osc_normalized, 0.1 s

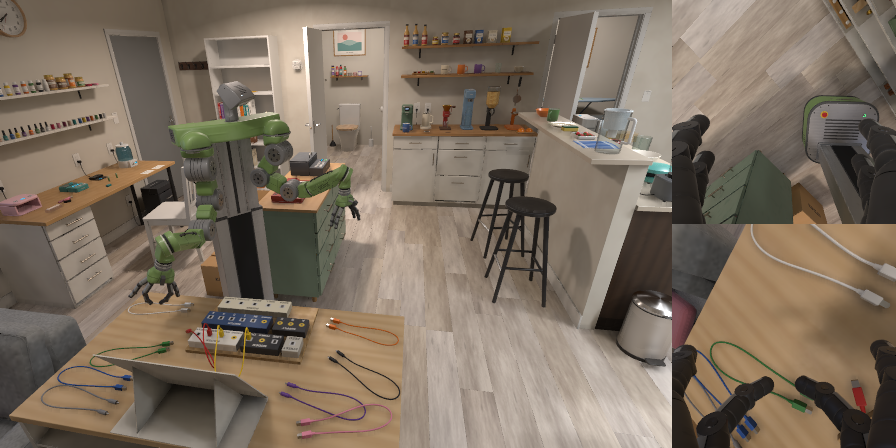R 338 -538 933, -21 -33 -92, 11 93 -35, 126, tips 18 -83 142, 18 83 143, -18 18 146, -18 -18 147. L 362 385 982, 0 0 -100, 0 -100 0, 126, tips 18 74 147, 18 -74 147, -18 -74 147, -18 74 147. Base. Camera 1707 -677 1775, -73 54 -43, 61 79 -4

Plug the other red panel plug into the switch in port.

[0.121, 0.077, -0.045, 0.104, 0.098, 0.009, -1.00, 0.000, 0.000, 0.000, 0.000, 0.000, 0.000, 0.000, 0.000, 0.000, 0.000, 0.000, 0.000, 0.003, -0.001, -0.001, 0.000, 0.000, 0.000, -1.00, 0.000, 0.000, 0.000, 0.000, 0.000, 0.000, 0.000, 0.000, 0.000, 0.000, 0.000, 0.000, 0.000, 0.000, 0.000]
